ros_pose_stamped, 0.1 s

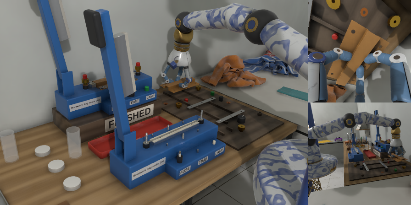R 650 313 58, 7 6 -100, 80 59 10, 26, tips 0 -25 132, 14 10 131, -16 11 131. Base. Camera -494 504 528, 90 -8 -43, -8 -100 3
pose: {position: {x: 0.6500, y: 0.3134, z: 0.0583}, orientation: {x: 0.452, y: 0.891, z: 0.045, w: 0.018}}
gripper: {position: 0.0255}
thumb: {thumb_x: 0.0000, thumb_y: -0.0252, thumb_z: 0.1324}
index: {index_x: 0.0140, index_y: 0.0104, index_z: 0.1315}
middle: {middle_x: -0.0164, middle_y: 0.0108, middle_z: 0.1308}
base: {forward: 0.0000, left: 0.0000, turn_left: 0.000}

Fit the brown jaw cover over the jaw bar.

pose: {position: {x: 0.6159, y: 0.3198, z: 0.0992}, orientation: {x: 0.452, y: 0.891, z: 0.039, w: 0.015}}
gripper: {position: 0.0106}
thumb: {thumb_x: 0.0000, thumb_y: -0.0193, thumb_z: 0.1295}
index: {index_x: 0.0103, index_y: 0.0049, index_z: 0.1285}
middle: {middle_x: -0.0131, middle_y: 0.0071, middle_z: 0.1286}
base: {forward: 0.0001, left: -0.0001, turn_left: 0.000}
